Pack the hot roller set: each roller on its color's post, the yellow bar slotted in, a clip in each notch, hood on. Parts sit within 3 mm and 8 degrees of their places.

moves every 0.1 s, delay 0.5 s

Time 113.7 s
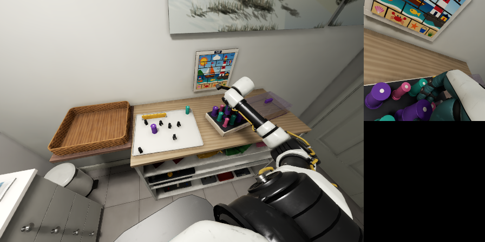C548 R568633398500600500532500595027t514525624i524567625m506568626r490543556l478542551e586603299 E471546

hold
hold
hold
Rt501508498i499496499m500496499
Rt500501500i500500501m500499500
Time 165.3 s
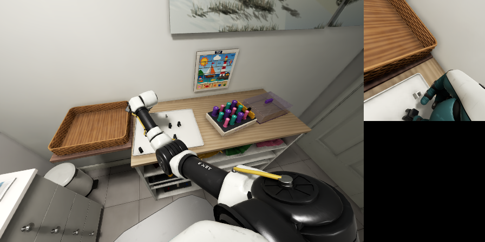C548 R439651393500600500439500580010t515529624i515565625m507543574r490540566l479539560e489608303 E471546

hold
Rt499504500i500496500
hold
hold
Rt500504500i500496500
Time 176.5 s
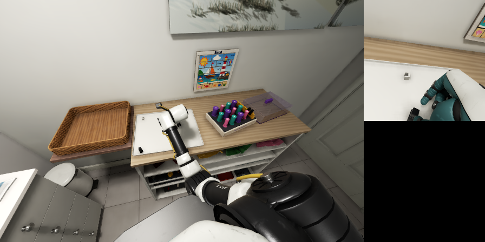C548 R479652385467594508523500597010t515529624i515565625m506544574r490540566l479539560e514633285 E471546

hold
Rt500503500i500496500
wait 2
Rt500503500i500496500
Ri500496500
Rt500503500i500496500
Rt500501500i500499500
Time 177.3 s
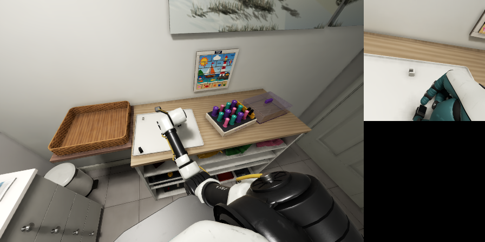C548 R478655386467594507522500597008t515530624i515564625m506544574r490540566l479539560e514633285 E471546

Rt501503499i501496499m500500499l500500499
Rt501508498i501491497m500500497r500500497l500500498
Rt501512496i502488495l501500497
R499494499i502489496m500500497r500500497
R500487499t501512496i502489496m500500497r500500497l501500497
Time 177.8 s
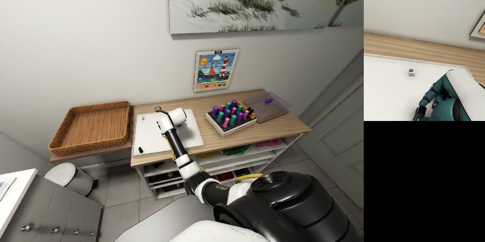C548 R478655386467594507522500597003t515533624i516559626m506544574r490540566l479539560e514633285 E471546

R503473500m500500497r500500497
R510459501501502500500m500500497l500500498
R522453504501505500500t501511497m500500497r500500497l500500498
R535458507500508500500
R546467510499511500500m500500497r500501497l500501498
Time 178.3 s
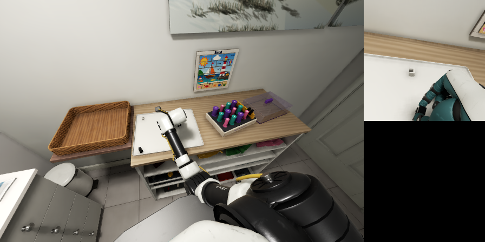C548 R478654386467594507522500597001t515534624i516558625m506544571r490540563l479539557e513632285 E471546

R552476512500512500500
R555484512500513500500
R557489512500513499500m500501497r499501499l500501499
R556490512500513499500
R556490513500512500500
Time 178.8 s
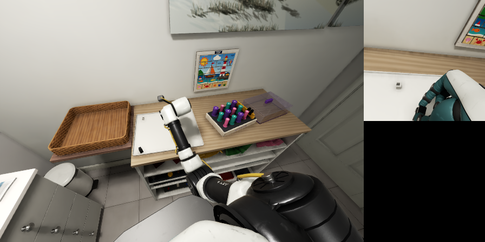C548 R489636388467594511530500595001t515534624i516558625m506544567r491540559l479539554e520630293 E471546

R556490512500512500500r500501499l500501499
R558490512500513500500
R557491512500513499500
R556490513500513499500
R555490513500513500500
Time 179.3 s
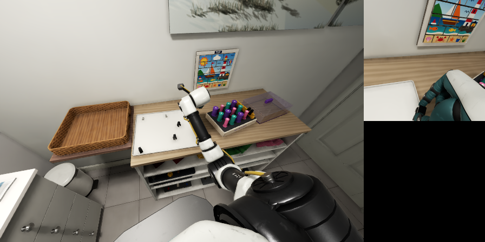C548 R516630395470594517550500587002t515534624i516558625m507545563r490541557l479541552e543626300 E471546

R555490513500513500500
R556490512500513500500
R556490512501512499500
R557490513501513499500
R556490513500513500500
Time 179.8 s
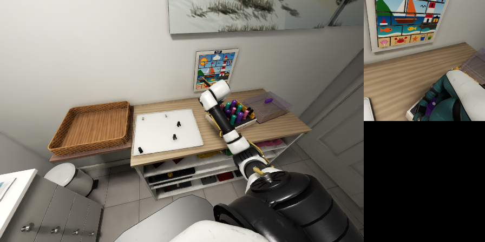C548 R544626402475594523567500574002t515534624i516558625m507545563r490542556l478542551e566616304 E471546

R556491513500512500500
R556496512500511500500
R553506512501509499500
R545520510501506499500
R532528507500503499500
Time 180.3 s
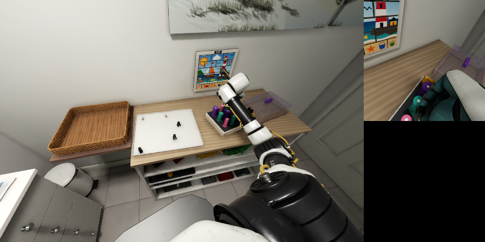C548 R572622409480594528582500557002t515534624i516558625m507545563r490542556l478542551e578604306 E471546

R516526503t502512496r500501499
R504517500
hold
R499500498
hold
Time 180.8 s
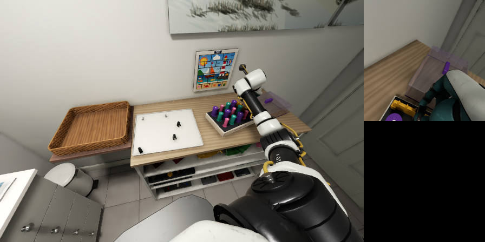C548 R599628416484594530590500544002t515534624i516558625m507545563r490542556l478542551e579599310 E471546

hold
R499500499501502500500
R499502500502504500500
R499505500
R499507499
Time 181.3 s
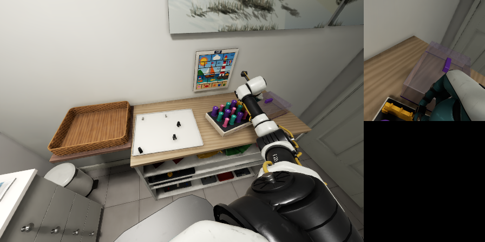C548 R601633416485594530590500544002t515535624i516558625m507545563r490543556l478542551e577600310 E471546

R499509498
R499510498
R499509498
R499507498
R499505499500500499500
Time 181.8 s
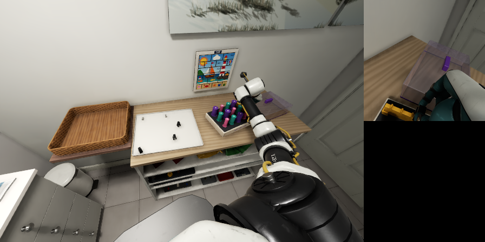C548 R601635417486594533591499541002t515535624i516558625m507545563r490543556l478542551e576602310 E471546

R499504499
hold
R500500498
hold
hold
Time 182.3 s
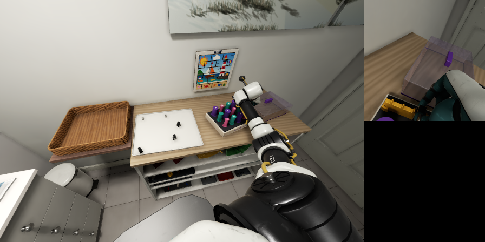C548 R601640417486594532591499541002t515535624i516558625m507545563r490543556l478542551e574603310 E471546

Rt501508497i501491497
Rt500503499i500497499
Rt500499500i500501500
Rt500497500i500503500
Rt500496500i500504500
hold
Ri500503500m500500502r500499502l500499501
Ri500503500m500499505r500499504l500498504
R499496498t500499500i499502500m500497506r500498507l500499503
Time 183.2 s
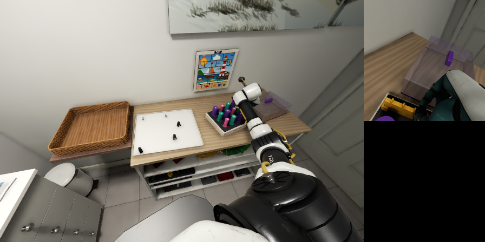C548 R601641417487594533591499541004t516533624i516559625m507545563r490543556l478542551e574604310 E471546

R499489498t500499501m500499506l501499506
R497481498i499501500m500501504r500500504l501499504
R488470495m500501504r500500502l501499504
R475465491r500500502l500500502
R460470487500498500500r500500502l500500502
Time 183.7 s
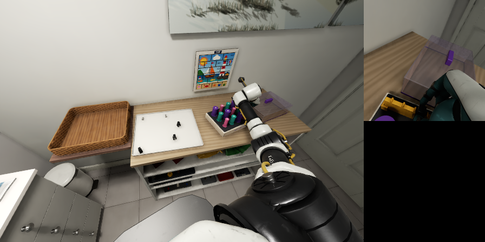C548 R601641417487594532591499541009t516530624i516564625m507544566r490542558l478540553e574604310 E471546

R449483484500497501500t500499500m500500502
R443496482499497501500r500499502
R442502482499497500500
R441504482499496500500
R442504482500496501500
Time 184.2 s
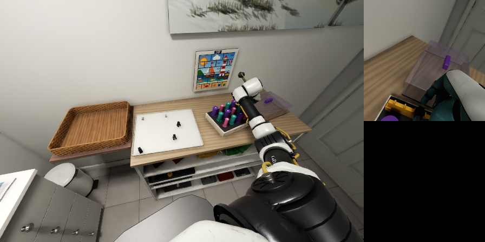C548 R595630415487594533591498541011t515529625i515566625m507544572r490541564l479539559e577603308 E471546

R442504482500496501500
R442505482500497500500
R442504483499497500500
R443504483500497500500
R442504482500496500500
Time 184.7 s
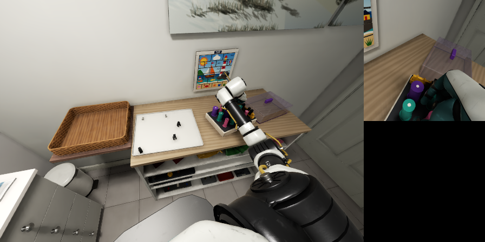C548 R568629407485594531589499546012t515528625i515566625m507544574r490540566l479539560e568613305 E471546

R443505482500496500500
R443504482499496501500
R443504482499497501500
R442505482500497500500
R443508482500497500500
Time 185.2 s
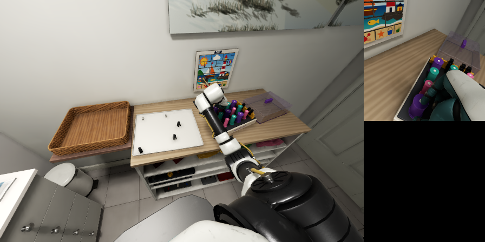C548 R540632398483594530586499551012t515528625i515566625m507544574r490540566l479539560e545625301 E471546

R447512483500497500500
R453516485
R467519489
R482518494
R494510497
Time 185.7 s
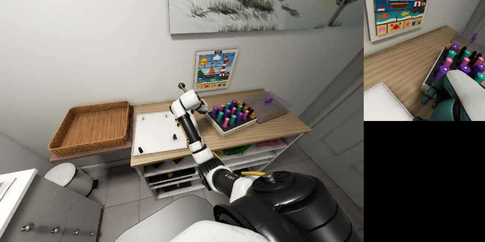C548 R511635390481594529583500556012t515528625i515566625m507544574r490540566l479539560e518629294 E471546

hold
hold
hold
R499504501
R497510503
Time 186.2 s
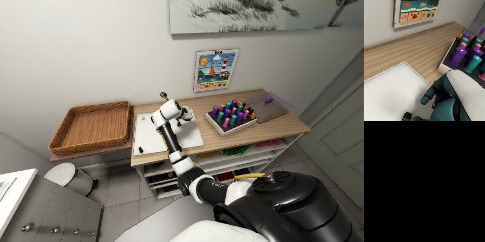C548 R495644385481594528582500557012t515528625i515566625m507544574r490540566l479539560e508630287 E471546

R496519506500499500500
R495523507
R495522506
R496515504
hold
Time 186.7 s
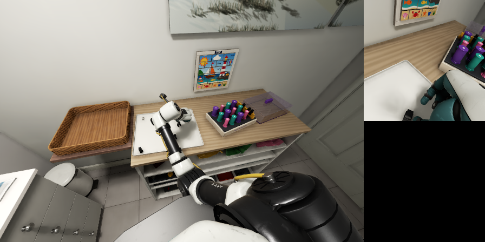C548 R495645386480594528582500557012t515528625i515566625m507544574r490540566l479539560e508630287 E471546

hold
R500498498
hold
hold
hold
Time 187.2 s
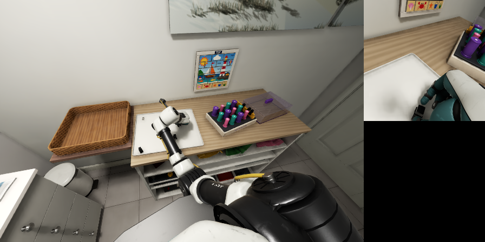C548 R492655389480594528581500558012t515528625i515566625m507544574r490540566l479539560e508630287 E471546

Rt500506500i501496500
hold
Ri500496500
Rt500505500i500496500
Rt500505500i500496500
Rt500505500i501496500
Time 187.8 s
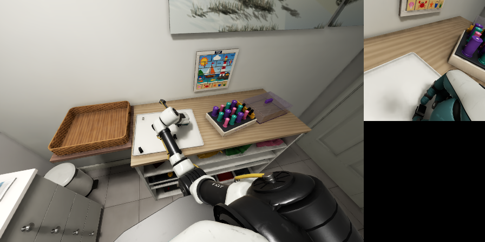C548 R493655389480594528581500558010t515529625i515565625m507544574r490540566l479539560e508630287 E471546

Rt500503499i500497499r500501499
Rt500508497i501492497m500500498r500501498l500500498
Rt501512495i502488495m500500497r500500497
Rr500500497l501500497
R500497499t501513495i502488496m500500497r500500497
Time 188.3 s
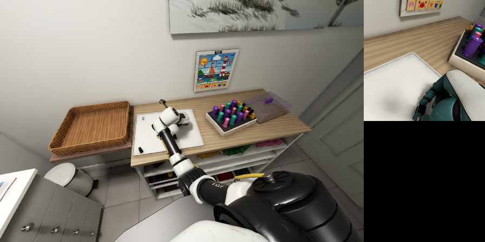C548 R492655389480594528581500558002t515535625i516561626m507544574r490540566l479539560e508630287 E471546

R500490499t501513496m500500497r500500497l501501497
R500481500m500500497r500500497
R505466501
R512456503500501500500m500500497r499500497l500500498
R526451507500502500500
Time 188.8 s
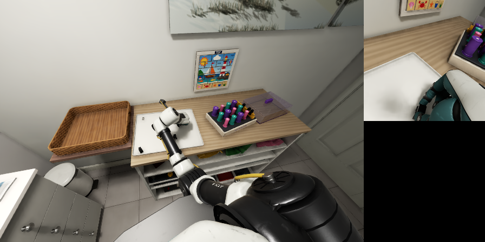C548 R492655389480594528581500558001t515536624i516559625m507544571r490540563l479539557e508630287 E471546

R537458510500502500500
R546469513500502500500t502512496m500500497r500501498l500501498
R551478515500503500500
R553485515
R555487515500503499500m500501499r500501499l500501499
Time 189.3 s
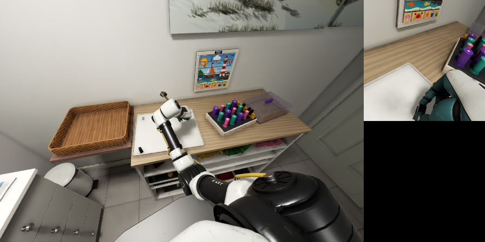C548 R498640390480594528582500557000t515536624i516560625m507544566r490540559l479540553e510627293 E471546

R555489515
R555489516500503500500
R555489516r500502499
R555489515501503500500
R555489515501503499500
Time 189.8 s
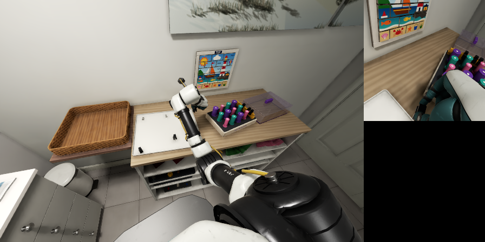C548 R522630398481594529584500554001t515536624i516560625m507544563r490541557l478541552e529625303 E471546

R555489516500503500500
R555488516500503500500
R554488516
R555489515501502499500
R556490516500503500500
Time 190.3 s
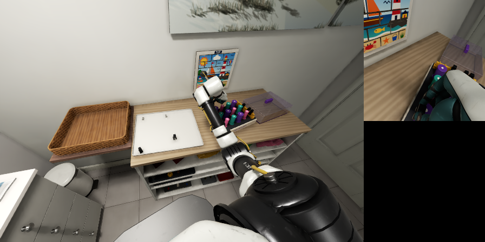C548 R549625406483594530587500550001t515536624i516560625m507545563r490543556l478542551e553617309 E471546

R555494515500503500500
R553500515
R546515512501501499500
R536527510
R521529505
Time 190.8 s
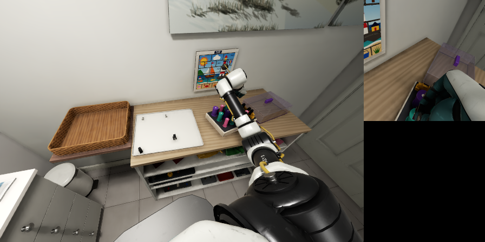C548 R577621415484594530589501546001t515536624i516560625m507545563r490543556l478542551e569605312 E471546

R508523502
R500512499
R498504498
hold
hold
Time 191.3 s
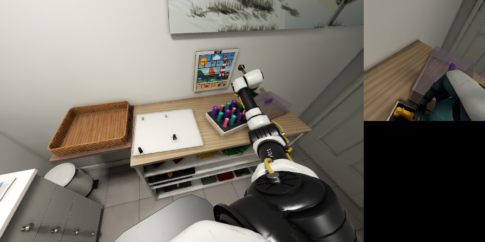C548 R598629421484594530589501545001t515536624i516560625m507545563r490543556l478542551e570599316 E471546

hold
R499500498501502499500
R498501498501503499500
R498504497
R499506498
R500510498
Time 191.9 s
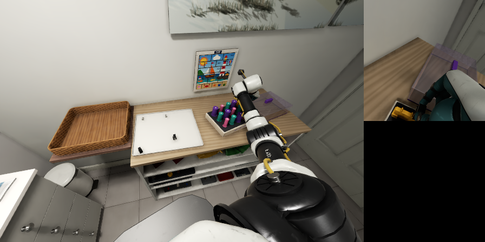C548 R598633422485594531590500545001t515536624i516560625m507545563r490543556l478542551e569600315 E471546

R500511498
R499510498
R499507498
R499505498
R499503498
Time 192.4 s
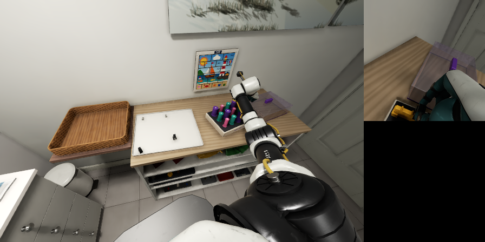C548 R598636422486594532591499542001t515536624i516560625m507545563r490543556l478542551e568601315 E471546

R499501498
hold
hold
Rt501506498i501494498
Rt499500500i500499500
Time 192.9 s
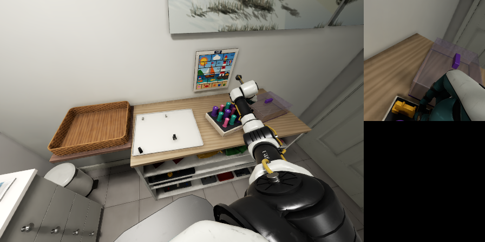C548 R598641422486594532591499542001t515536624i516560625m507545563r490543556l478542551e567603315 E471546

Rt500498500i500502500
Rt500496500i500504500
Rt500496500i500504500
hold
Rt500496500m500498503r500498504l501498502
Rm499500506l501498503
R500493498i499500500m499500506r500498507l501498506
R500486498m500500504l500499505
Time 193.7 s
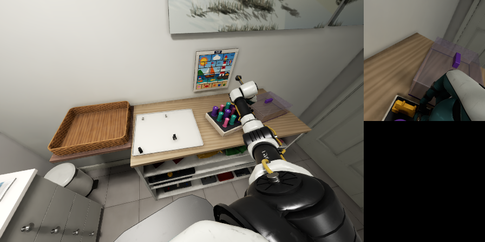C548 R598641422486594532591499542006t515533624i516563625m507545563r490543556l478542551e567603315 E471546

R494475495500501500500m500500502r500500503l500499503
R483466490m500500502r500500502l500500502
R469466484500502500500m500500502r500500502l500500502
R458476477500503500500m500500502
R450489473500503500500m500500502r500500502
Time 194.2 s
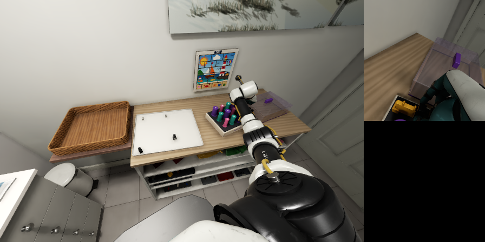C548 R598638421486594532591499542010t515529624i515565625m506544569r490541563l479539557e567602315 E471546

R446498472499503501500m500500502r500499501
R445502473499503501500m500500502
R445503473499504501500
R444504472m500500502
R445504472499503501500
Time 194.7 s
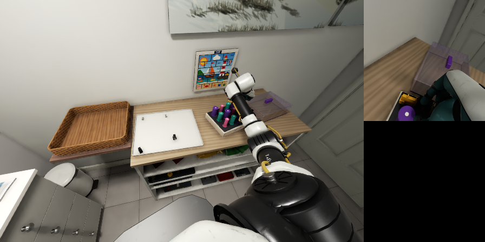C548 R583628414488594533592498539010t515529624i515565625m507544572r490541565l478539559e571606310 E471546

R446504473500504500500
R448503474500504500500
R455502478
R467501483499501501500
R482500490
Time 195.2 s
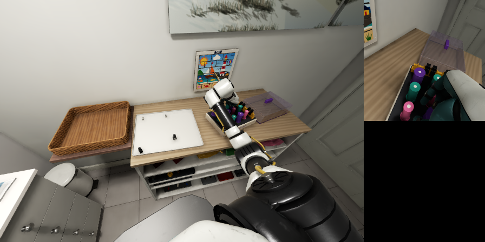C548 R557629401489594533594500534010t515529624i515565625m507544574r490540566l478539559e557619305 E471546

R493499495
hold
hold
hold
B499500501
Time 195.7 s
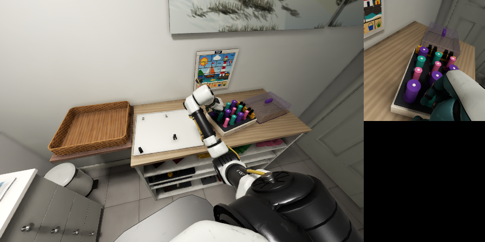C548 R538631392490594533596500530010t515529624i515565625m507544575r490540566l478539559e540626301 E471546

B491503511
B478508528
B466513543
B463514547
R499496495 B469511538
